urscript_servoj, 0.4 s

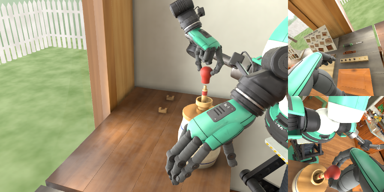R joints 122 47 -67 96 147 -108 -55, 357 -139 369, 0 -1 -100, -64 77 0, 35, tips 15 21 124, 24 71 126, 6 72 126, -10 43 56, -22 42 51. L joints 90 45 -27 100 59 -115 29, 539 281 337, 0 0 -100, -100 0 0, 96, tips 15 12 123, 21 -106 124, 4 -106 125, -13 -107 122, -28 -104 102. Torso joints 175. Base. Camera 710 626 652, -16 -89 -42, -98 18 -1
servoj([2.1326, 0.8261, -1.1723, 1.6764, 2.5731, -1.8793, -0.9571]) # right
rq_move(162) # right
set_thumb([0.015, 0.021, 0.124]) # right
set_index([0.024, 0.071, 0.126]) # right
set_middle([0.006, 0.072, 0.126]) # right
set_ring([-0.010, 0.043, 0.056]) # right
set_little([-0.022, 0.042, 0.051]) # right
servoj([1.5738, 0.7923, -0.4757, 1.7394, 1.0302, -2.0042, 0.5027]) # left
rq_move(0) # left
set_thumb([0.015, 0.012, 0.123]) # left
set_index([0.021, -0.106, 0.124]) # left
set_middle([0.004, -0.106, 0.125]) # left
set_ring([-0.013, -0.107, 0.122]) # left
set_little([-0.028, -0.104, 0.102]) # left
set_torso([0.175])
set_base([0.000, 0.000, 0.0000])

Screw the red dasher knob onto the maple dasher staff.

servoj([2.1231, 0.8339, -1.1725, 1.6853, 2.5770, -1.8758, -0.9566]) # right
rq_move(202) # right
set_thumb([0.016, 0.039, 0.120]) # right
set_index([0.023, 0.063, 0.124]) # right
set_middle([0.006, 0.063, 0.123]) # right
set_little([-0.022, 0.042, 0.052]) # right
set_base([0.000, 0.000, 0.0004])
